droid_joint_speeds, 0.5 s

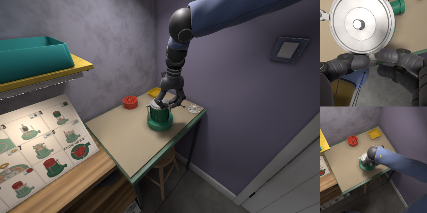R joints 139 33 -126 124 -59 25 -111, 637 -135 163, 7 5 -100, 31 -95 -3, 13, tips 0 -18 159, 15 17 160, -15 17 160. Torso joints 525. Base. Head -8 36. Camera 142 -17 536, 80 -12 -59, -15 -99 0

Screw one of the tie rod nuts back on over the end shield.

[0.06, -0.05, -0.09, 0.02, 0.11, 0.02, -1.62, 0.92, 0.000, 0.000, 0.000, 0.000, 0.000, 0.000, 0.000, 0.000, 0.000, 0.000, 0.000, 0.000, 0.000, 0.00, 0.00]
